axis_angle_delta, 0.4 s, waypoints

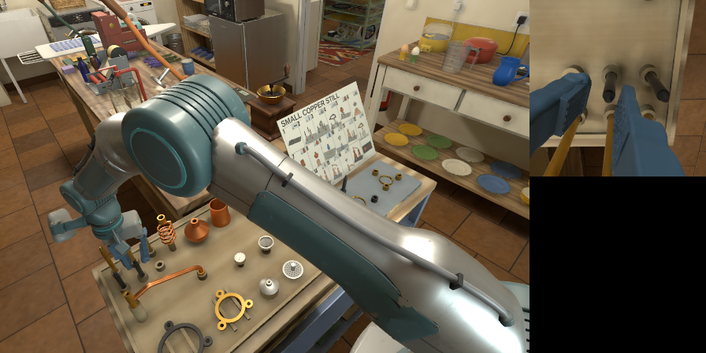R 696 161 95, 0 0 -100, 42 91 0, 26. Base. Camera 148 234 738, 52 -55 -66, -74 -67 -3

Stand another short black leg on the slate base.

position: -0.1 -0.1 -3.2; rotation: 0.14 -0.99 -0.02 0.1
base: 0.0 0.0 0.0
